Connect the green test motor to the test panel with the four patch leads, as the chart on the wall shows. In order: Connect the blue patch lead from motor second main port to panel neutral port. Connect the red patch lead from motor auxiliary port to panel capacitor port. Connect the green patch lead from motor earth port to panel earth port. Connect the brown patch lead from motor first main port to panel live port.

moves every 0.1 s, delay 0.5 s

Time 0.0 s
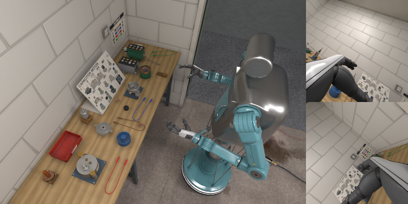C552 R564751516407494464464501593096t515488623i521606624m504606625e687767501 L542761419454505588584533542096t515512623i521394624m504394625e644762348

hold
Rm500498500
Ri498500500m500481499
Ri496500500m500456485
Ri495500500m501444462
Ri496500500m502456456
Rm502480467
Rm501495485
Rm501498493
Rm500500495
Rm500500496 Lm500502500
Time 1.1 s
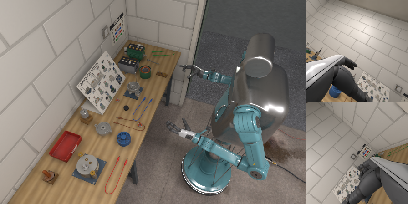C552 R564751516407494464464502593073t515488623i516605624m505546587e687767501 L542761419454505588584533542096t515512623i521394624m504394625e644762348

Li498500500m500519499
Li496500500m500544485
Li495500500m501556462
Li496500500m502544456
Lm502520467
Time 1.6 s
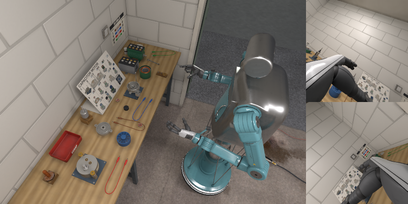C552 R564751516407494464464502593072t515488623i516605624m506544575e687767501 L542761419454505588584533542096t515512623i521394624m504395625e644762348

Lm501505485
Lm501502493
Ri500497501 Li499503501m500500495
R501500500500497499500t500506501i500489501 L500500501500501500500t500494501i500511501m500500496
R502501499501493498500t500511502i499484500 L501501504500503499500t500489502i500516500
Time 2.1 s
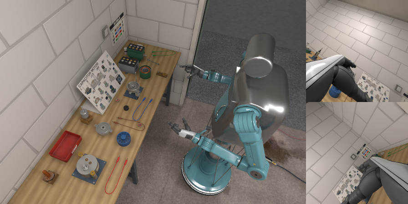C552 R564751516407494464464502593072t515488623i516605624m506544574e687767501 L542761419454505588584533542072t515512623i516395624m506456583e644762348

R503502499502489497500t500512501i500486496 L502501507500505498500t500488501i500513497
R504502499502485497500t500511499i500488489 L503502508499507498500t500489500i500511490
R505502498502483496500t500510494i501488484 L503502509499508497500t500490494i501512483
R505503497503482496500t500511488i501489487 L503502511499508497500t500489488i501511486
R505503497503481496500t500512484i501490493 L503502512499508497500t500488483i501510491
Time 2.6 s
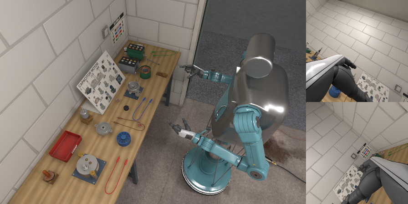C552 R564751516408495460460502592061t515493624i515595625m506544574e688765506 L543761420455505589585533541061t515507624i515406625m506456574e643762347

R506503497503481496500t501510487i501491498 L504503513499509497500t501490486i501510498
R507503497503481497500t501512492i501494499 L504503514499509497500t501489492i500505500
R507504496504481497500t501510497i500495500 L505504515499508498500t501490497i500505500
R508504496504481497500t500504499i500497499 L506504517499508498500t500496499i501504499
R508504496505481498500t500503499i501491497m500500498 L506504518499509497500t500492498i502512496m500500498
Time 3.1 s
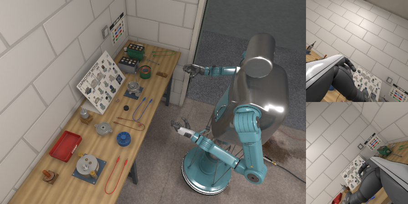C552 R567753513425503434434501575033t516512614i516575608m506544574e691751532 L545762425468508594592529528033t516488614i516424608m506456574e637762342

R509505495505481498500t500498500i500499500m500499500e486477521 L505504519499509497500t500499500i500501500m500501500
R509504494505482498500t501503500m500500501 L505504519498508497500t500498500m500500501
R509505494504482498500t500505499i500498500m500500501 L506504520498508498500t501497499i500501500m500500501
R509505494504481499500t501513496i502489495m500500497 L507504521498509498500t501499500i500498501
R510505495505481499500t500501500i500500499m500501500 L507505521498509497500
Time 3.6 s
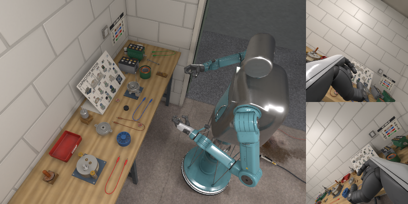C552 R572755510452512413413501549017t517523607i517566607m506544574e686735550 L548764434484511598596525513016t517477606i518434607m506456574e629763340

R510505494506481499500t500498501i499505501m500500501 L507505522498508497500t500501501
R511506494506481499500 L507504522498508498500
R511506494505481500500i499504502 L507504522498509498500
R510506493505482500500 L507505522498509498500
R510506492505482501500 L507505523498508498500
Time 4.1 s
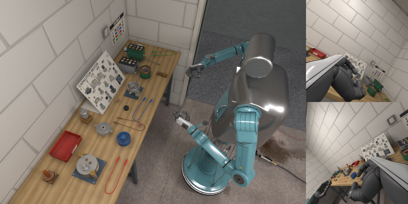C552 R579758507484521403401501517005t517531604i519559605m506543572e677726558 L552766445500515599598520497012t518473606i518434607m506457574e621765341

R511505493505481501500 L507504523498508498500
R511505493504481501500 L507504523498508498500
R510506493505481502500 L507505522498508498500
R510506492505481502500 L507505522498509498500
R511506493504481502500 L507504521497509498500
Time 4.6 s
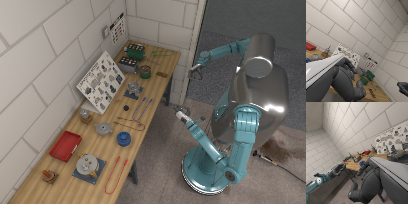C552 R586762503520531407402501479014t517526606i517567608m506543574e669728560 L557769458517518597597515481013t517473606i518433608m506457574e613768346

R511505493504481503500 L507504520497508498500
R511505493504482503500 L507504520498508498500
R510505492504482503500 L506504520498509499500
R509505493504481503500 L505504519497509499500
R509505493504481504500e481511493 L505504517497508498500
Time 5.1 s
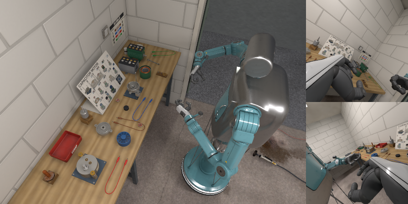C552 R592765500546538420413501450014t517526606i517567608m506543574e660734558 L561772468531521593594511467013t517473606i518433608m506457574e603770352

R510505493503481504500 L505504516497508498500
R510505493502481504500 L505503515497508499500
R509505494502481504500 L504502514497508499500
R508504494502482505500 L504502513497508499500
R508504494502482505500 L503502511497508499500
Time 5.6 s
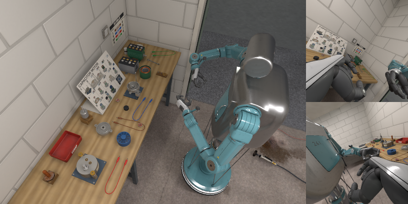C552 R599769497569548445438501422014t517526606i517567608m506543574e650738556 L565774479546524585587506451013t517473606i518433608m506457574e591769358

R508504494502481505500 L503502509498508499500
R507504494502481505500e480499496 L502502507498506500500
R507503494501482505500e480495498 L501501506498504500500
R506502495500482505500e480492499 L501500504499503500500
R506502496500481505500e478490498
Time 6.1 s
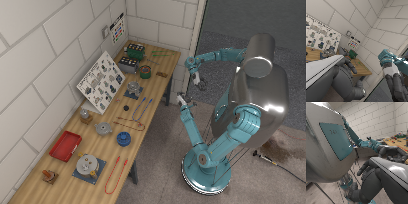C552 R604771495579555473468500405014t517526606i517567608m506543574e641742552 L568776486559527576579502439013t517473606i518433608m506457574e580766364

R505502496500482504500e479489498
R504502496500484504500e481490498
R504502497500487504500e486494497 L500501500
R503502498500490503500e490498497
R502501499500493502500
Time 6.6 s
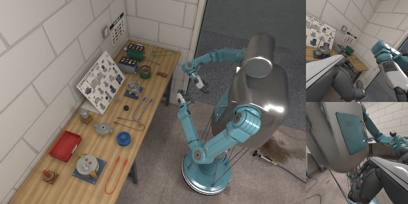C552 R608773493578563501502500400014t517526606i517567608m506543574e630739551 L569776488563528572575500434013t517473606i518433608m506457574e575764367

hold
hold
hold
B503499503
B511495511
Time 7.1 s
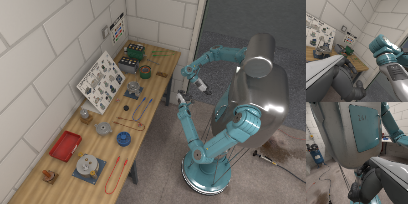C552 R609774493573567516520500402014t517526606i517567608m506543574e623737550 L569776488563528572575500434013t517473606i518433608m506457574e575764367

B522491522
B532487533
B542483542
B549480549
B555478555
B558477559
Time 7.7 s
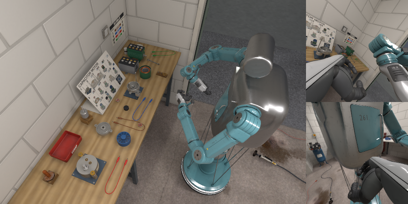C552 R606774494572567518523501403014t517526606i517567608m506543574e615737552 L565776488562528574577501436013t517473606i518433608m506457574e574764368

B560477560
B559478559
B557479557
B552480553
B545482546
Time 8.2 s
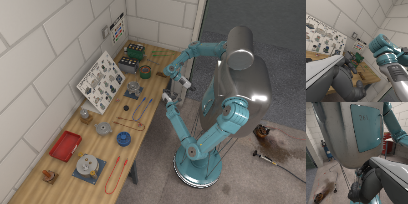C552 R569774505567567532543500410014t517526606i517567608m506543574e569737564 L530776491545528585588501453013t517473606i518433608m506457574e564764375

B536485537
B527489528
R502499499500500500500 L502499499500500500500 B517493518
hold
R502500500
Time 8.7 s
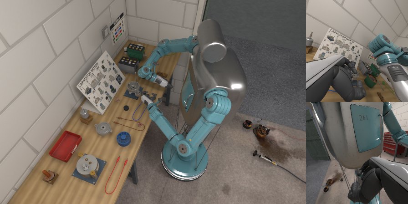C552 R529774508559566545561500420014t517526606i517567608m506543574e518737565 L494776486527528592596500472013t517473606i518433608m506457574e552764380

hold
hold
hold
hold
hold
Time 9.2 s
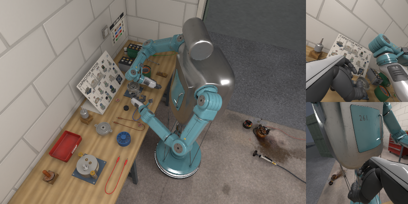C552 R518774507557566549565500424014t517526606i517567608m506543574e504737564 L485776483521528594597500478013t517473606i518433608m506457574e549764381

hold
L502504503497502501500
L504508507493504502500
L509515513490506502500
L513523519488507503500
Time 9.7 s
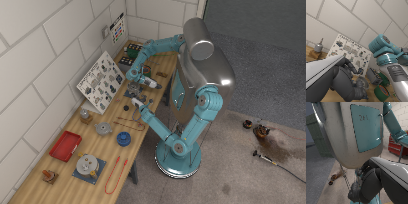C552 R519774507557566549565500424014t517526606i517567608m506543574e504737564 L486776484521528594597500478013t517473606i518433608m506457574e549764381

L515529524487508504500
L517533526487508505500
L517536525488507505500
L516537523489507504500
L515539521489507505500
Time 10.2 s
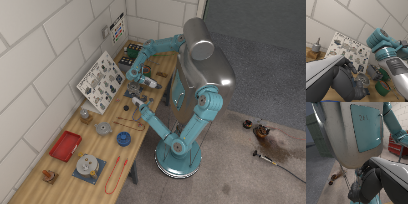C552 R519774507557566549565500424014t517526606i517567608m506543574e504737564 L489781487527539588596500471013t517473606i518433608m506457574e547764384

L513540519489507505500
L510539515491506504500
L506536510492505504500
L503530506495503503500
L501523502497501502500
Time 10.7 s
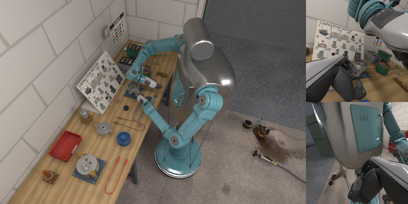C552 R519774507557566549565500424014t517526606i517567608m506543574e504737564 L498803500534561572590500457013t517473606i518433608m506457574e545767396

L500513500
L500505500
hold
hold
hold
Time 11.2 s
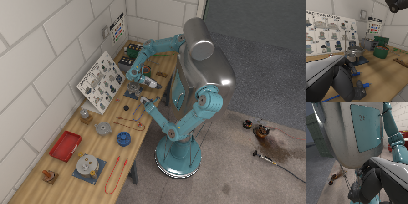C552 R519774507557566549565500424014t517526606i517567608m506543574e504737564 L501820505535571561587500450013t517473606i518433608m506457574e543767405

L504502506497506502500
L507505512493512505500
L507508514492513506500
L507511513492512505500e482489517
L505513508495508503500e483489514
L502514504497504502500t500497500i500503500e490493511
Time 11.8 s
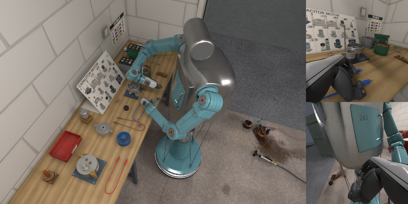C552 R519774507557566549565500424014t517526606i517567608m506543574e504737564 L502822505535571561586500450013t517473606i518433608m506457574e542766406

L500513501t500498499i500503499
L500510500t500491497i501509496m500500498
Lt500498500i500501500m500500501
Lt500495498i501506498m500500499
L500502500t500492497i501508497m500500497
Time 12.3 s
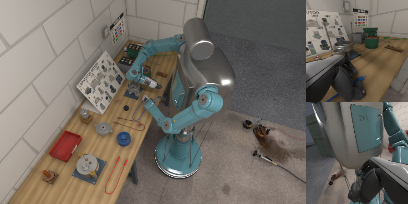C552 R519774507557566549565500424014t517526606i517567608m506543574e504737564 L505827510539580545575500434013t517473606i518433608m506457574e534762414

Lt502483492i504517491
Lt502479489i504518488m500500497
L501497499i504517489m500500497
L501490498t503480489i504519488m500500497
L500484492500501500500t503482490i504519489m500500497
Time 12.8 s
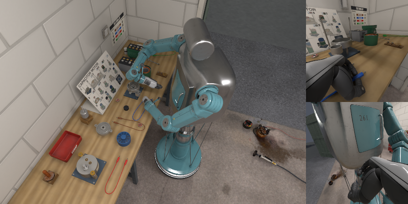C552 R519774507557566549565500424014t517526606i517567608m506543574e504737564 L505831510539581544575500433004t518467604i518439606m506457573e534762416

L501481481500503500500t502486492i503516491m500500497
R498502499500498500500 L502485467500506500500t502490494i503513493m500500497
R495505499499494501500e492495492 L504494454500509500500m500500497
R490511498497489502500e486490486 L507501447499511501500t502487492i503514491m500500497
R484517497496485503500e482489480 L509503447497512503500t502484491i504516490m500499498
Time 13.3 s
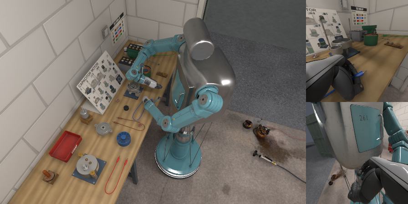C552 R519774507557566549565500424014t517526606i517567608m506543574e504737564 L505827509539581543574500433000t518462604i519442606m506457567e534762412

R479524497496483504500e481491473 L511499454495511506500t502482489i504518488
R474530497496482504500e483492469 L513491465493507509500t503480487i505520486
R471535497495482504500e485495464 L512487477492503510500m500499500
R470539497495482503500e487497461 L508488489493501508500t504478486i505522485
R471542497495482503500e492504459 L504492496496500505500
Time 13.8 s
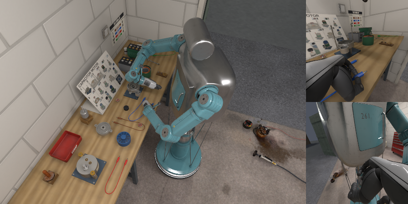C552 R516778507550569553573499432014t517526606i517567608m506543574e499734558 L508824488543583537565500424000t518463604i519443606m506456563e533758391

R472544497495482503500 L501496499498500503500t503479487i505520486
R477545497495482502500 L500499500t503482490i504517488m500500499
R484543498495484502500 Lt502486493i503514491m500499498
R490538499495488502500 Lt501490496i502510494
R495531499497492501500
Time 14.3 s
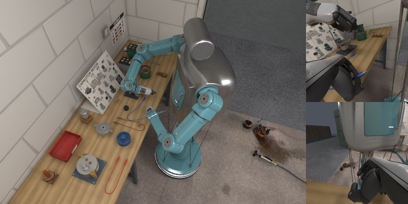C552 R499798506525576560592499461014t517526606i517567608m506543574e492733539 L512820474532592523558500418000t518463605i519443607m506455563e535755379

R498521499 Lt502489495m500501501
hold
R500502500
hold
hold
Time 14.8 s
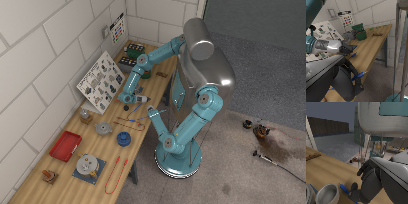C552 R490819505509581558599499485014t517526606i517567608m506543574e496741521 L512819474531593522558500418001t517464606i519443607m506454561e535755379

R497499500498502501500 L499488503500499499500
R494497501496504501500 L498474506e493493498
R492495502494506501500 L497461510500499500500e489490498
R490493503493507501500 L496453512500498500500
R487492503492508502500 L496448513500498500500
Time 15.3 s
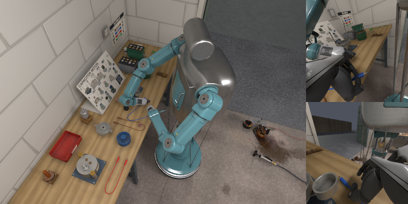C552 R490821505509581558599500486014t517526606i517567608m506543574e497742519 L512819474531593522558500418000t517464606i519443607m506455562e535755379

R485490503492509502500 L496447513t503488494i503511493
R483489504492509502500 L497447513500499500500t503485492i503513491m500500501
R482488504492508502500 L496446514
R480487505492508503500 L496446513500499499500t503488494i497511493
R478486505492509503500 L496446513501499499500e476477514
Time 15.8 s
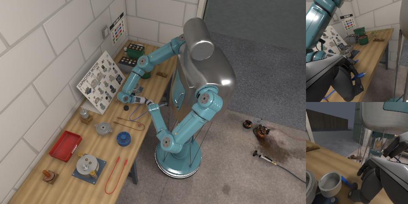C552 R486819505512586550597500477014t517526606i517567608m506543574e494739526 L511802479531592523560500420000t517464606i519443607m506455562e530751379

R478486505492509503500 L496447513501499499500t504488494
R477486505493508504500 L496447514501499498500t503489494i502510494
R476485505493508504500 L496447514502499497500
R476485506493509504500 L496447513503499497500
R476484506493509504500 L496449512503499497500
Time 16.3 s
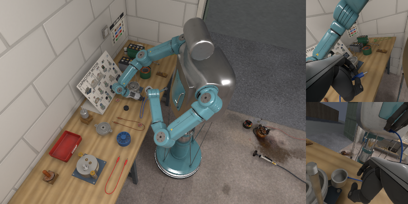C552 R475812507514593533592500460014t517526606i517567608m506543574e492735535 L509770486531592524562500421000t517464606i519443607m506455563e519742385

R476484505493508505500 L496451512503499496500
R477485505493508505500 L496454512503499496500
R477486505493508505500 L497457511503499496500
R478486505494508505500 L497460510503499496500
R479487505494509505500 L497463509504499496500
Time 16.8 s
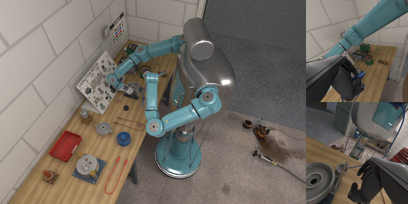C552 R463804509512598518584500446014t517526606i517567608m506543574e490730540 L507742493534590528563500423000t518464606i519443607m506455563e509729394

R480487504494509506500 L497466508504499497500
R482488504494508506500 L498468508503499497500
R484489504494508506500 L498472507503499496500
R486491504494508506500 L498475506504499496500e497481503
R488493503495508506500 L498478506503499497500e497477497
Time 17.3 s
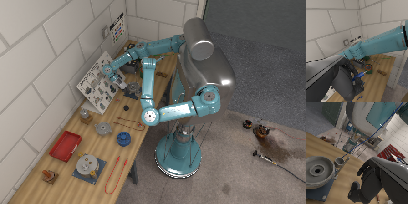C552 R452798511505600506576500435014t517526606i517567608m506543574e490726543 L505721499540586533565499424000t518464606i519443607m506455563e504717402

R491494502496507505500 L498480505503499497500e498477496
R493495501496506504500 L499484504503499497500e499482497
R495496501497504504500 L499487503e499487499
R497499501 L499493502501500499500e500494498
hold
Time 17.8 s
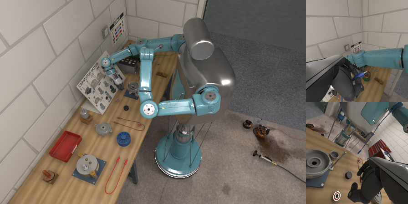C552 R443792513495600495565500424014t517526606i517567608m506543574e491724550 L504706503545581539566500425000t518464606i519443607m506455563e502707405

hold
L500501499
hold
hold
hold
